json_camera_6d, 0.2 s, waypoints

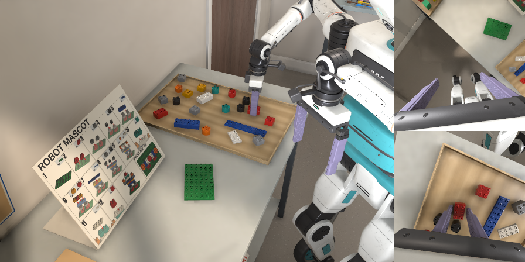R 225 -88 1669, 0 78 63, -22 61 -76, 42. L 299 56 1085, 0 78 63, -42 -57 71, 128. Base. Camera 1001, 0 -78 -63
{"right": {"position": [0.225, -0.088, 1.669], "rotation": [0.976, 0.132, -0.171, -0.217, 0.611, -0.762], "gripper": 0.042}, "left": {"position": [0.299, 0.056, 1.085], "rotation": [-0.908, 0.266, -0.325, -0.420, -0.568, 0.708], "gripper": 0.128}, "base": [0.000, 0.000, 0.000]}

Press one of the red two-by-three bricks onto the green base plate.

{"right": {"position": [0.225, -0.091, 1.667], "rotation": [0.975, 0.122, -0.184, -0.220, 0.610, -0.761], "gripper": 0.000}, "left": {"position": [0.299, 0.056, 1.085], "rotation": [-0.908, 0.266, -0.325, -0.420, -0.568, 0.708], "gripper": 0.128}, "base": [0.000, 0.000, 0.000]}
